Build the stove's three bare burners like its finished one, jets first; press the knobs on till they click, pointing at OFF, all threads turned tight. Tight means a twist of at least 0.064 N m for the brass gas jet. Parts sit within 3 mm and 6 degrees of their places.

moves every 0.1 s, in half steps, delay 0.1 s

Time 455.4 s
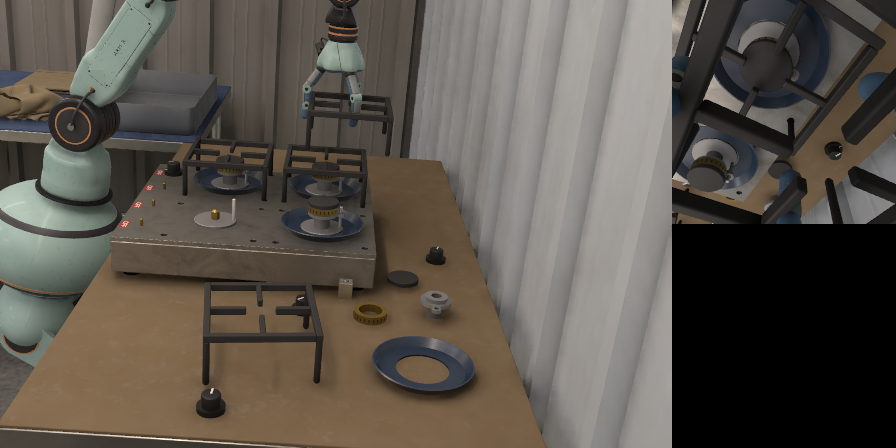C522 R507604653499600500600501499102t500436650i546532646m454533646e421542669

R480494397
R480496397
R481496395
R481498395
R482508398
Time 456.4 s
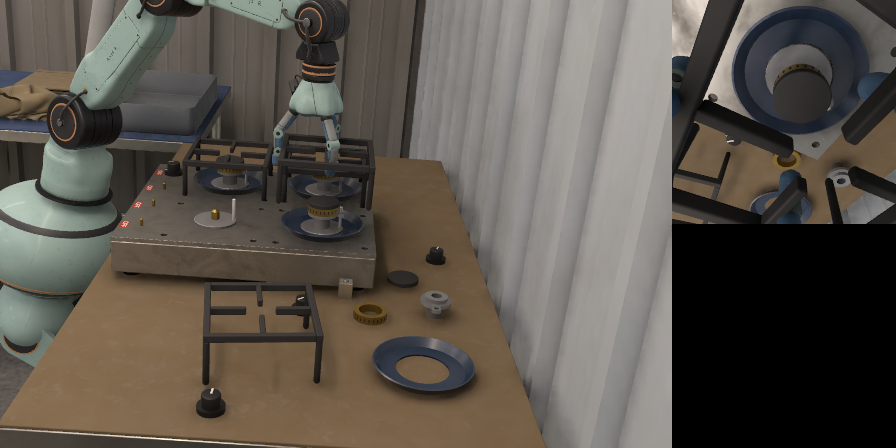C522 R497615602499600500600501499102t500436650i546532646m454533646e424547650

R498554495
R500542500
R499524502
R499508502
R499498502499498497500
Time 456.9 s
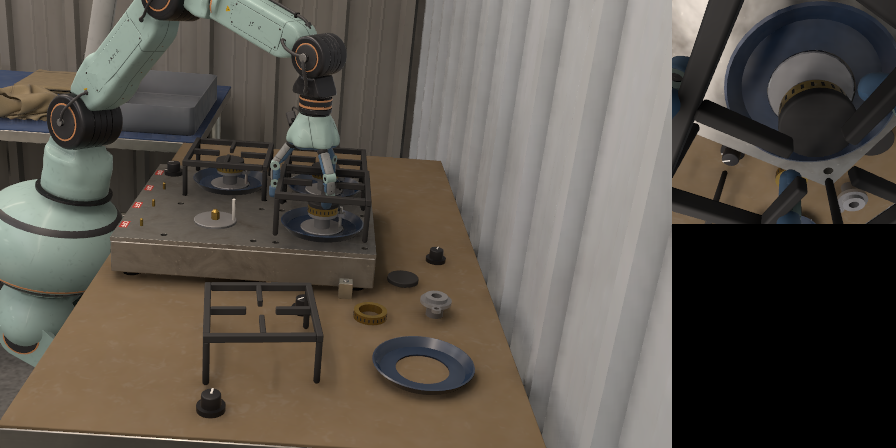C522 R496628600499600500600501499102t500436650i546532646m454533646e426549649

hold
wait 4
R499492502
hold
hold
hold
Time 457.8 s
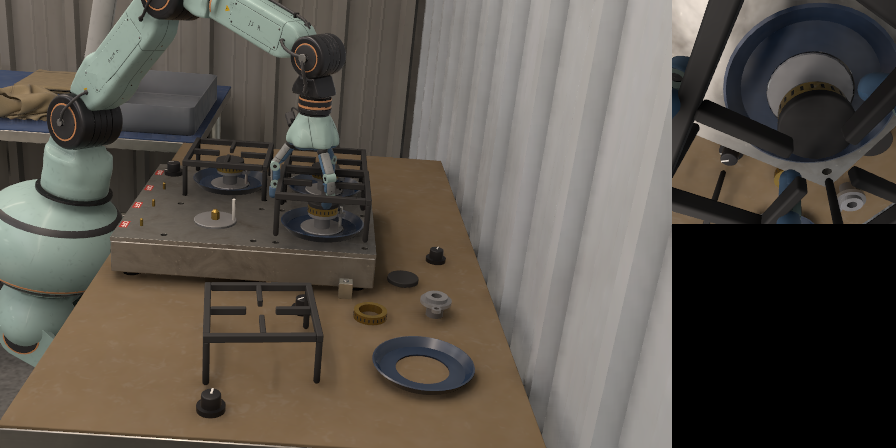C522 R496628601499600499600501500102t500436650i546532646m454533646e426549649

R500496500
R500502500499502497500
R500506500
R500504500
R500504500
R500506500
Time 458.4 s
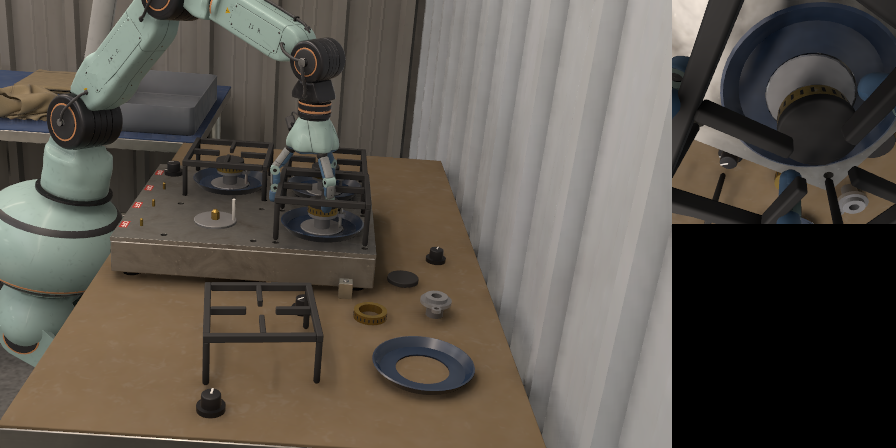C522 R496630601500600499600500499102t500436650i546532646m454533646e426549649

R499506502
R499504502
R500504500
R500504500
R500502500
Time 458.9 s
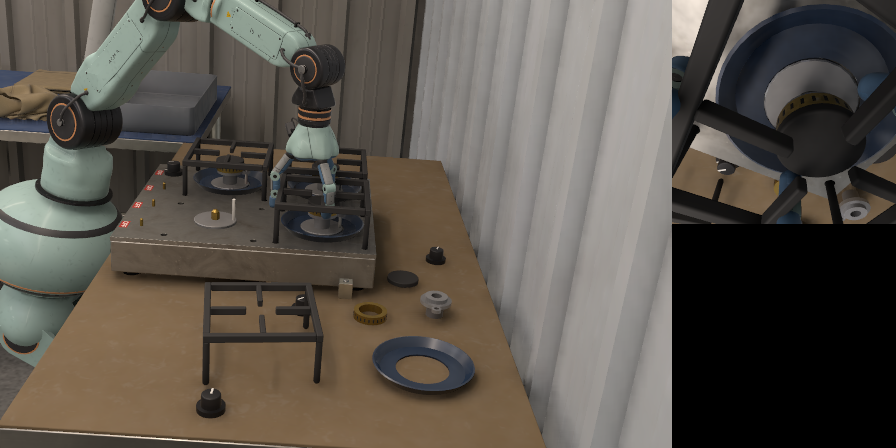C522 R497633601500600499600500499102t500436650i546532646m454533646e426549649

R497500501
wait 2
R500500500
Rt500498502i512507500m488507500
Rt500503503i515509498m485509498
Rt500508504i518510496m481510496
Rt500507503i518508495m482508495
